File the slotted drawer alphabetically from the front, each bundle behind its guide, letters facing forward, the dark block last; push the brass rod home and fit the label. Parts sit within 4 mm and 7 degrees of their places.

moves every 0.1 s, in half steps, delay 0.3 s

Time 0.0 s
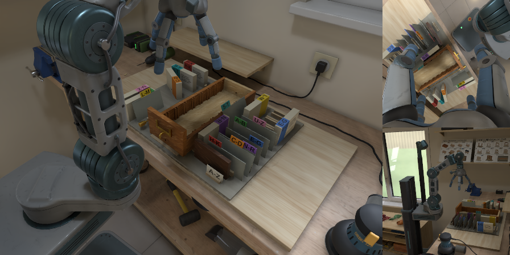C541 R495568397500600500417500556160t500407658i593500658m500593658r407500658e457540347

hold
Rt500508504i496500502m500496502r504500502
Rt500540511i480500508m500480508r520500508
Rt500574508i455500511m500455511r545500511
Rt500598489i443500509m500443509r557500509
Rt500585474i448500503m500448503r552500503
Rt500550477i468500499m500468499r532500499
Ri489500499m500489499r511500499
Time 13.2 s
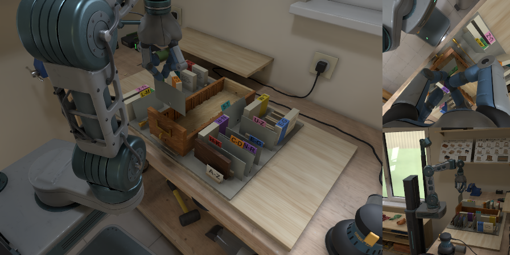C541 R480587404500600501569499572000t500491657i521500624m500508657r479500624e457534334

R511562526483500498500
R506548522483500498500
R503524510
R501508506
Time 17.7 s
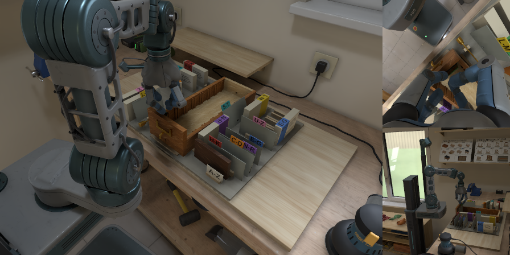C541 R480615404502600498569500572010t500491657i521500624m500519658r479500624e458534339

R544488477t500500501
R569500467t500502500
R586504457
R595506449
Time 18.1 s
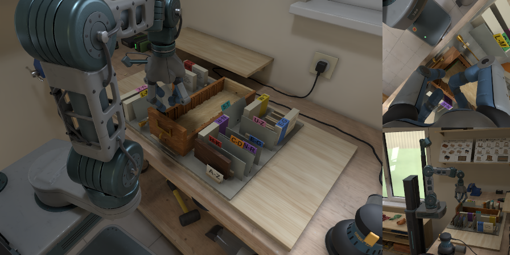C541 R485611402500600500569500572016t500485658i521500624m500520658r479500624e458534336

R600508449
R600508449
R600508449
R596506451499502498500
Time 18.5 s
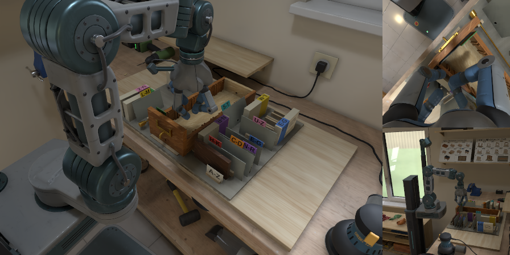C541 R505612392499600500569500572015t500486657i521500624m500520658r479500624e460534337

R591508454
R572510465
R549510476
R523506489
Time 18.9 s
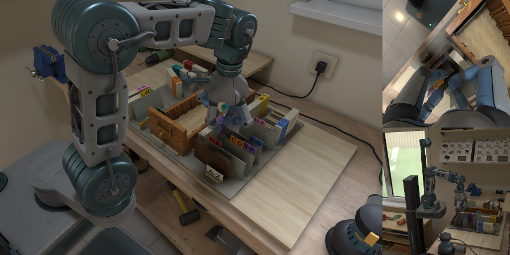C541 R528614380499600500570501572015t500486657i521500624m500520658r479500624e468536340

R506502499
hold
hold
hold
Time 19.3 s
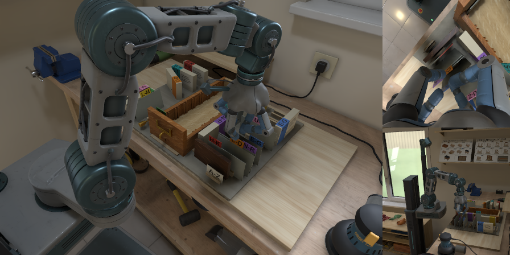C541 R532615377500600500570500572015t500486657i521500624m500520658r479500624e471537341

hold
Rt500494500
R500500500
hold
hold
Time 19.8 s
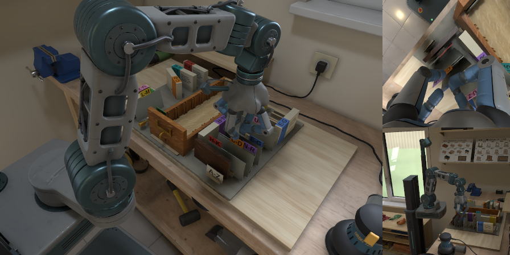C541 R532615378500600500570500572016t500485657i521500624m500520658r479500624e471537341

hold
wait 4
R500512500
R499526503
R499530503
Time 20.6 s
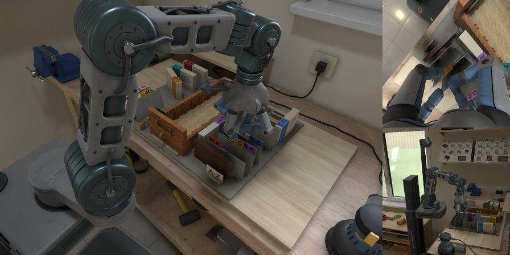C541 R532615378500600500570500572021t500480657i521500624m500520658r479500624e471537341

R500526500
R499516498
hold
hold
